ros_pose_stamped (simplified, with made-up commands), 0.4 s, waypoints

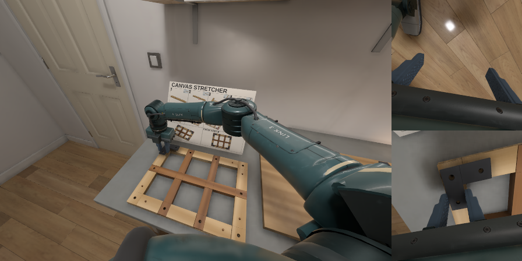R 573 -40 872, 0 0 -100, -61 -80 0, 29. L 21 369 402, 1 -1 -100, -1 100 -1, 110. Base. Head -20 39. Camera 110 -29 1341, 73 -27 -63, -34 -94 0
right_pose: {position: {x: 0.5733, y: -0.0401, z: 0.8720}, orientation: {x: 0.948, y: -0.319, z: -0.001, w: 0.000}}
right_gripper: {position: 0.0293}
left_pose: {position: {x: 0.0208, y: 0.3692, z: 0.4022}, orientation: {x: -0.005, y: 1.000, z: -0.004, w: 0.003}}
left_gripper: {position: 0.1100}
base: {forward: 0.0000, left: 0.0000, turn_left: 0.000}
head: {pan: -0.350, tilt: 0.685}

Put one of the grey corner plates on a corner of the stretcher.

right_pose: {position: {x: 0.5730, y: -0.0405, z: 0.8664}, orientation: {x: 0.948, y: -0.319, z: 0.008, w: 0.009}}
right_gripper: {position: 0.0000}
left_pose: {position: {x: 0.0209, y: 0.3691, z: 0.4022}, orientation: {x: -0.005, y: 1.000, z: -0.004, w: 0.003}}
base: {forward: -0.0001, left: 0.0001, turn_left: 0.000}
head: {pan: -0.347, tilt: 0.686}
